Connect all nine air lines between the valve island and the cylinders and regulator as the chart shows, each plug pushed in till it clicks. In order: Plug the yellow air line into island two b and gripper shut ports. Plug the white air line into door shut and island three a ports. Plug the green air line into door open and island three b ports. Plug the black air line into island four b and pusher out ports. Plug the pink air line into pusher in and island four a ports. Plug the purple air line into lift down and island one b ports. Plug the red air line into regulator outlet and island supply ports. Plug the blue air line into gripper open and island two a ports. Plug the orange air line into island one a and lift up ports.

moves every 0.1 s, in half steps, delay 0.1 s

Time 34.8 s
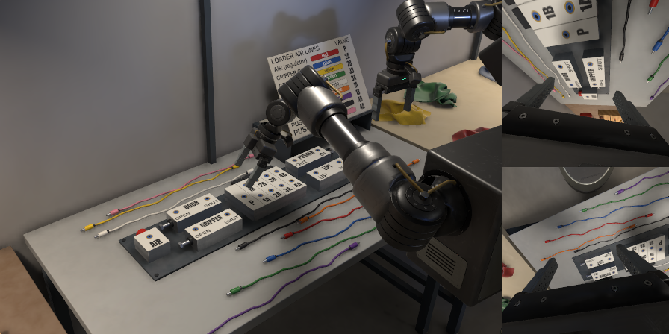C532 R601670593500600500414500449110e662597588 L495709573451586486526500403110e532624527

hold
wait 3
R500500500500498500500
R500502500500494500500
R502504501501490498500
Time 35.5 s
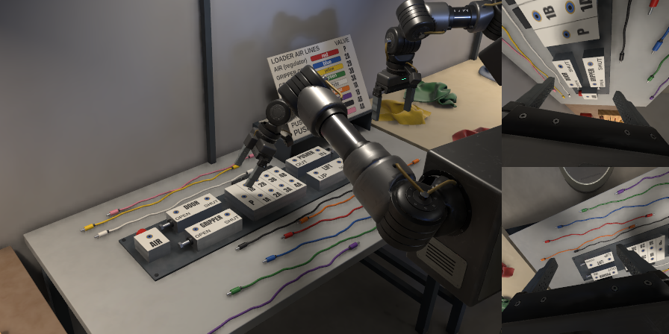C532 R601670593500600500415500448110e662597588 L495708574451586487526500404110e532624527

R503504502501486498500
R503506502501480498500
R502508504499476497500
R502512504499470497500 L500500500
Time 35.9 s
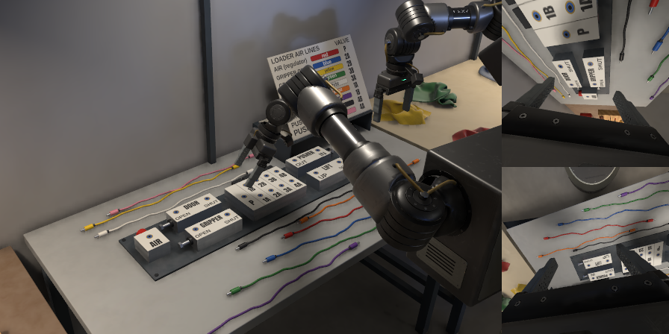C532 R601671594501600501421501439110e661597588 L495708574451586486526500404110e532624527

R504512505501466496500
R504514505501460496500
R506514506501456496500
R506518506501452496500
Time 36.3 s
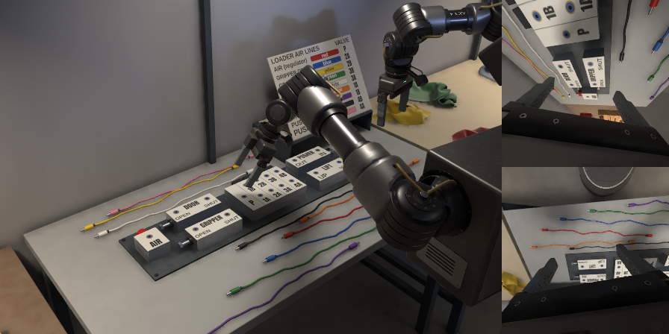C532 R602674595504600501439503421110e660598587 L495709574451586486526500404110e532624527

R507518507499448494500
R507520507497446493500e492512505
R508520510497442493500e492512505
R508522510498438492500e491510503
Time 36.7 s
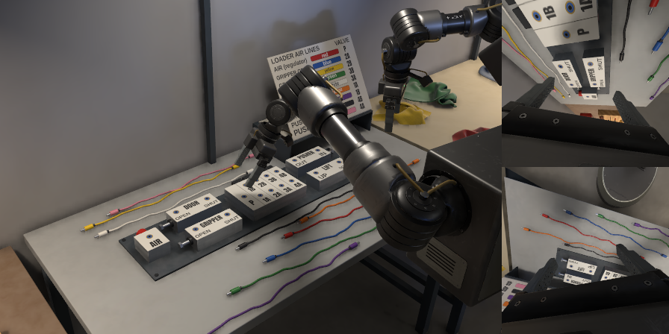C532 R603678597508600502477504403110e658599588 L495709574451586487526500404110e532624527

R510522511498434492500
R511522509497432491500
R511524509494428491500
R511524509492426490500
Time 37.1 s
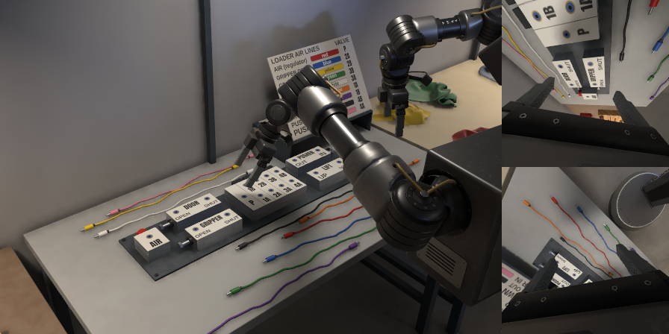C532 R605682599512599504519502402110e656601588 L495708574451586486526500404110e532624527

R512524510492426490500e489512502
R514524511493424488500e489512502
R514524511492422487500e489512502
R514524511489420488500
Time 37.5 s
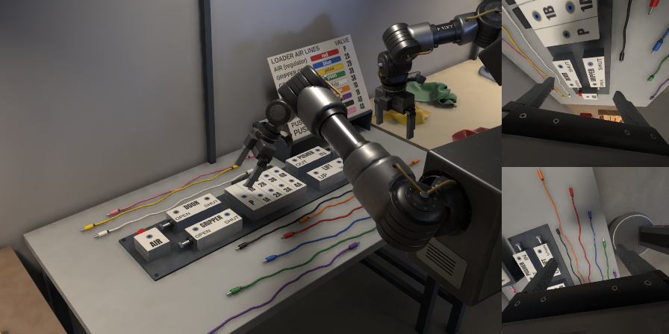C532 R608687601517598506566494425110e654603588 L495709574451586486526500404110e532624527

R514526511487420487500
R514526511487420487500
R516524513485420486500e487510501
R517522511484420485500e489512502
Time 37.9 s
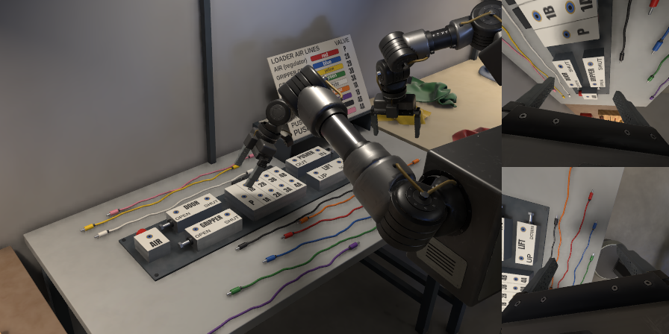C532 R611692603522597508594481472110e652604588 L495708574451586486526500404110e532624527

R517522511484420485500e489512502
R517522511484422485500e490510501
R517522511481422485500
R515522510481424485500
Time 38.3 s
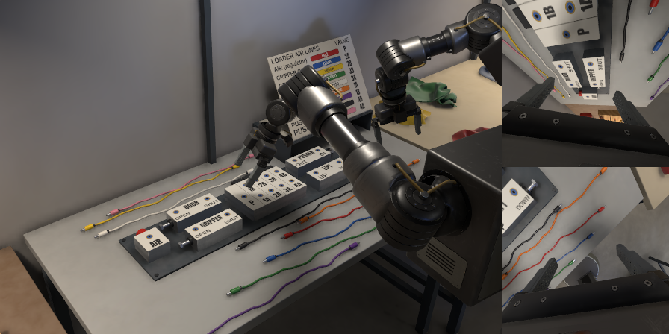C532 R614697606528596511591471529110e650606589 L495709574451586486526500404110e532624527

R515520510481428485500
R515518510481430485500e490510501
R515516510481432485500e492512502
R515516510481434485500e492510502
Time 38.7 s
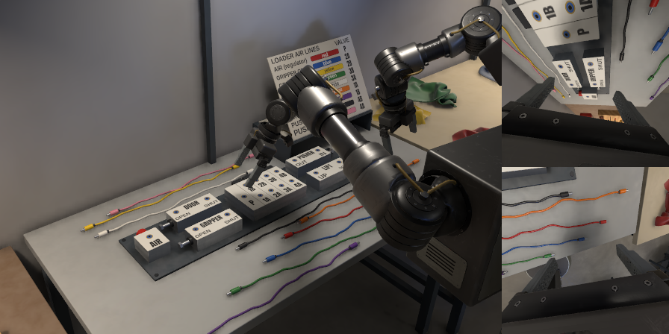C532 R617701608532594512562470573110e648608589 L495709574451586487526500404110e532624527

R515516510481438485500e490508501
R513514509481442485500e490508501
R513514509481444485500e493508500
R512512508483448486500e493508500
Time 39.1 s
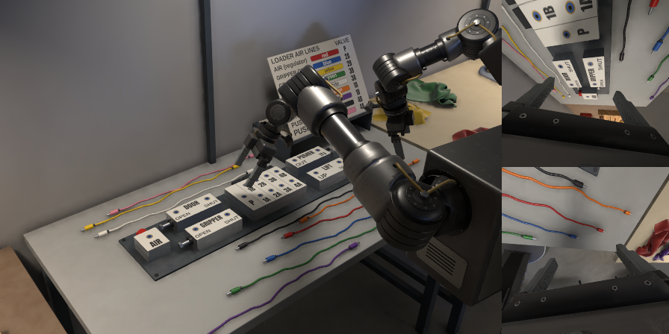C532 R620704610536592515522476595110e647610589 L495708574451586486526500404110e532624527

R510512507484452487500
R511510505483458489500
R511508505485462490500
R508506505487466491500
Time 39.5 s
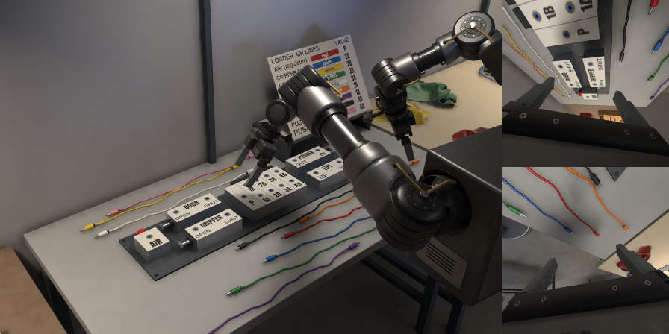C532 R622707611539591516489488599110e645611589 L495708574451586486526500404110e532624527

R508506505489470491500
R507506504491474492500e499508502
R505506503492478495500
R503504502493484496500
